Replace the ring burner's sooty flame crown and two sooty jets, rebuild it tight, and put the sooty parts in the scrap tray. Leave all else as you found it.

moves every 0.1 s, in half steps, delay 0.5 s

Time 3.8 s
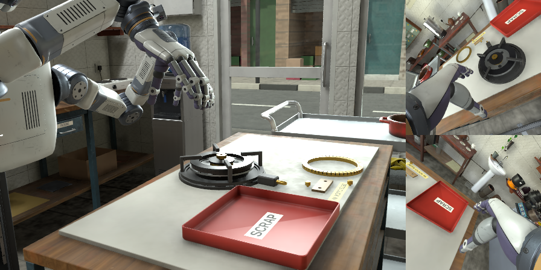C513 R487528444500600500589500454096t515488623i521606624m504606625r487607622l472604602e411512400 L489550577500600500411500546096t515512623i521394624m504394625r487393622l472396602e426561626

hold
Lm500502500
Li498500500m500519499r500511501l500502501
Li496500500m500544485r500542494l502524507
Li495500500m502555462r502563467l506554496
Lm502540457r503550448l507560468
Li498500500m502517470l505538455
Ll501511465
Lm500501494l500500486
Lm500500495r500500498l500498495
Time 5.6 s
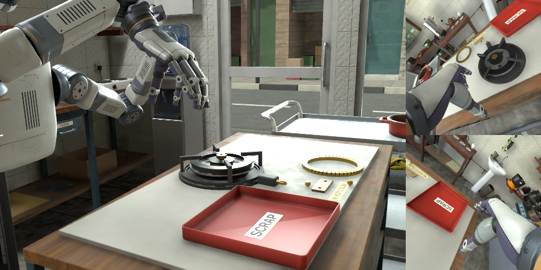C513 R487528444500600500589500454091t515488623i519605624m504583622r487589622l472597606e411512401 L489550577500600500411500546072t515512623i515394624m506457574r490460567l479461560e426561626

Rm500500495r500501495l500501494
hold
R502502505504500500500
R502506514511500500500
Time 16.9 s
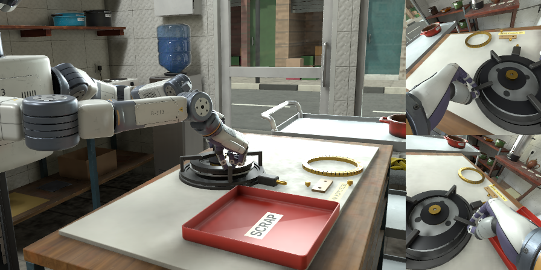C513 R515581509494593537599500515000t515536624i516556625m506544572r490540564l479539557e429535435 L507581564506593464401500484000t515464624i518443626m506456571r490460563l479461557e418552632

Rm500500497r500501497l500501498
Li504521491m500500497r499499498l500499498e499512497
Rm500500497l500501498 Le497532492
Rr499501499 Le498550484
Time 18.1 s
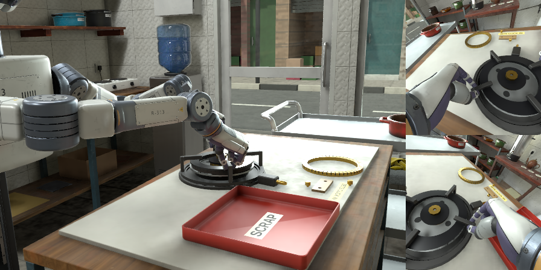C513 R515581509494593537599500515000t515536624i516556625m506545563r490542556l478542551e429535435 L507581564506593463401500485000t514464624i516444625m506455563r490459557l478459551e419566626

Le502506496
hold
hold
hold
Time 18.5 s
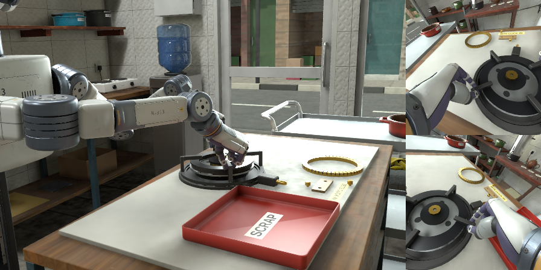C513 R515581509494593537599500515000t515536624i516556625m506545563r490543555l478542551e429535435 L507581564506593463401500485000t514464624i516444625m506455563r490457556l478458551e420577619

R500486500 L499486502
R500472500 L499472502
R500450500 L501450503t506478492
R498436499 L500436500
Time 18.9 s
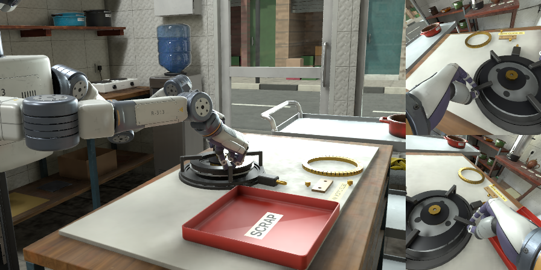C513 R515581509494593537599500515000t515536624i516556625m506545563r490543555l478542551e429535435 L507581564506593463401500485000t514464624i516444625m506455563r490457556l478458551e420578619

R499428497 L498428499
R497432497 L498430499
R494442493 L497442497
R486460487500502500500 L493462490500502500500
R468478468500508500500e484474447 L484480473500508500500
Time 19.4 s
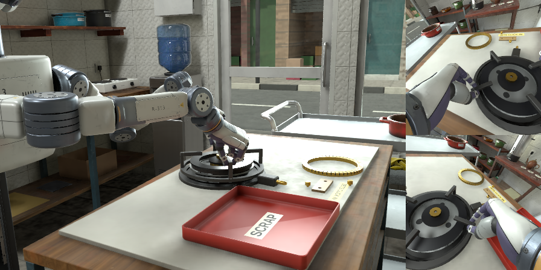C513 R515576509494593537599501515000t515536624i516556625m506545563r490543555l478542551e429531435 L507576564505593463401500485000t514464624i516444625m506455563r490457556l478458551e424574620

R451490449500514500500 L479492455500516500500
R433498430500520500500 L470496436500520500500
R422500421502524501500 L466498425500522500500
R415502416500526500500e447478395 L464500420500524500500e520470505
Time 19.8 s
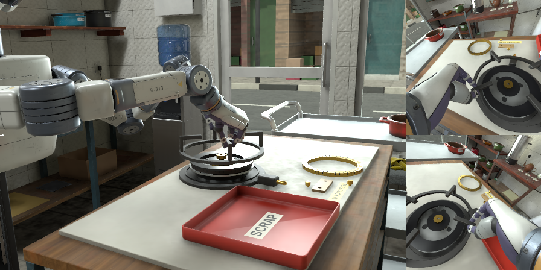C513 R515564508494593537599501515000t515536624i516556625m506545563r490543555l478542551e429526434 L507564563506593463401500485000t515464624i516443626m506455563r490457556l478458551e429568621

R413500417500524500500e441480403 L465502418500526500500e524464504
R412502418500524500500e437482410 L464502415500526500500e527456508
R412504418501524503500e435490416 L462504415498524499500e531450505
R413508417501524503500e432494421 L463506411498524499500e534436507
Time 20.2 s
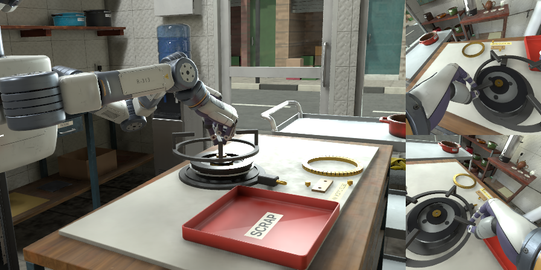C513 R505563499498593537600500505000t515536624i516556625m506545563r490543555l478542551e422522416 L503563554502593463400500495000t515464624i516443626m506455563r490457556l478458551e432566621

R414512419499522502500e430500427 L462510410500524500500e540428503
R417514425500522500500e430504436 L465514416500524500500e548462482
R421516431500522500500e433506444 L467516422499522502500e551520460
R422522430499522502500e430510446 L466520419497522501500e553566436
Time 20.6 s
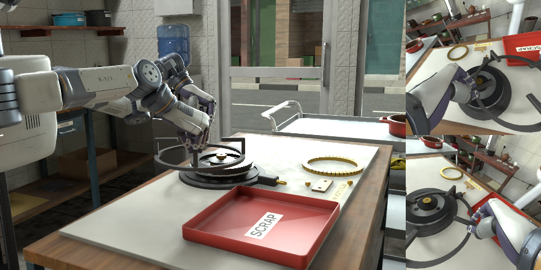C513 R490564483505593537599500488000t515536624i516556625m506545563r490543555l478542551e411519399 L496564538496593464401500511000t515464624i516443626m506455563r490457556l478458551e437558622

R421526427499522502500e425512448 L465526412500524500500
R416532425499524502500e419516450 L461532406500526500500
R416534425500524500500e415518455 L461534406500524500500
R421534431500524500500 L463532413500524500500
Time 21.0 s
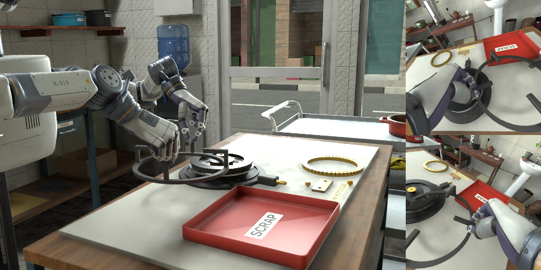C513 R473566468510593537596500473000t515536624i516556625m506545563r490543555l478542551e397520386 L489566522490593465404500527000t515464624i516443626m506455563r490457556l478458551e446551619

R431532440499522502500 L467530422500522500500
R447528456499516502500 L476530441500518500500
R466528474 L486528463
R485524489 L494526484
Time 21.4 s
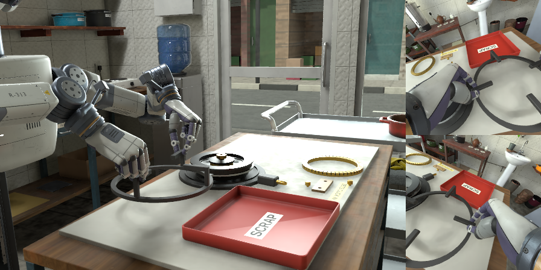C513 R458572454516593534591500458000t515536624i516556625m506545563r490543555l478542551e382523376 L482572505484593466409499542000t515464624i516443626m506455563r490457556l478458551e455565604

R495522498 L499522497
R500518500 L500520500
R500516500t501519493i503481492 L500516500t505480493i503519492
R500510500t500509497i501491497 L500510500t502491497i501509497
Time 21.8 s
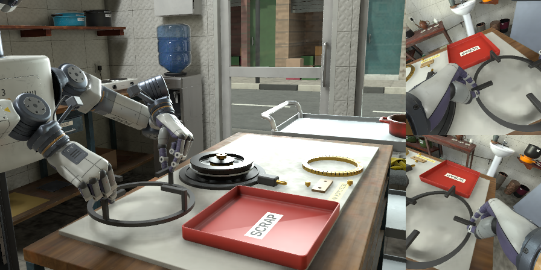C513 R447578444520593532585500447000t515536624i516556625m506545563r490543555l478542551e370527371 L476578491480593469415499553000t515464624i516443626m506455563r490457556l478458551e459573593

Rt500499500i500501500 Lt500501500i500499500
Rt500497500i500503500 Lt500502500i500497500
R500500500t500496500i500504500 Lt500504500i500496500
Rt500491500i499509500m500500502r500499502l500499501 Lt500509500i499490500m500500502r500502502l500501501
